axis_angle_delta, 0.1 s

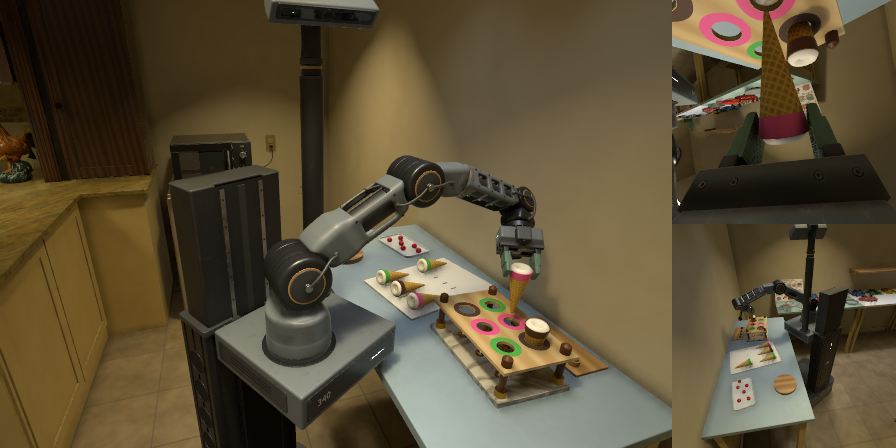R 362 422 1095, 39 -68 -61, 87 50 0, 50. Base. Camera 572 -457 1522, -62 69 -37, 74 67 1

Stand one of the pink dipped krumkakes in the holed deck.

position: 0.3 -0.2 -0.6; rotation: -0.57 -0.51 0.64 1.5; gripper: 4.5
base: 0.0 0.0 0.0
